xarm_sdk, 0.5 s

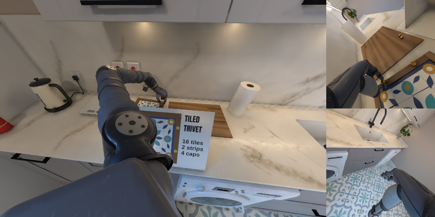R 425 -439 278, 0 0 -100, 100 0 0, 96, tips 15 -12 123, 21 106 124, 4 106 125, -13 107 122, -28 104 102. L 337 664 56, 0 0 -100, -80 59 0, 3, tips 16 -34 124, 17 -59 126, 7 -45 63, -10 -42 56, -22 -42 51. Base. Head 66 43. Camera 84 75 598, 30 67 -68, 91 -41 0
right.set_servo_cartesian([424.9, -438.8, 277.7, -180.0, 0.0, 90.0])
right.set_gripper_position(850)
right.move_thumb(14.9, -12.0, 123.1)
right.move_index(21.1, 105.6, 124.2)
right.move_middle(3.9, 106.3, 125.3)
right.move_ring(-12.6, 106.7, 121.6)
right.move_little(-28.2, 104.4, 102.2)
left.set_servo_cartesian([336.9, 664.3, 55.6, -180.0, 0.1, -126.4])
left.set_gripper_position(26)
left.move_thumb(15.5, -33.7, 124.1)
left.move_index(16.6, -58.8, 125.5)
left.move_middle(6.6, -44.6, 63.1)
left.move_ring(-10.5, -42.3, 56.0)
left.move_little(-22.2, -42.1, 51.0)
base.move(0.0, 0.0, 0.0)
head.move(65.9, 43.1)

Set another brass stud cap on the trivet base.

right.set_servo_cartesian([424.9, -438.5, 277.8, -180.0, 0.0, 90.1])
left.set_servo_cartesian([337.1, 664.6, 48.1, -180.0, 0.0, -126.4])
left.set_gripper_position(2)
left.move_thumb(16.9, -41.7, 122.0)
left.move_index(17.5, -50.9, 123.1)
left.move_ring(-10.7, -42.4, 55.7)
left.move_little(-21.8, -42.1, 51.1)
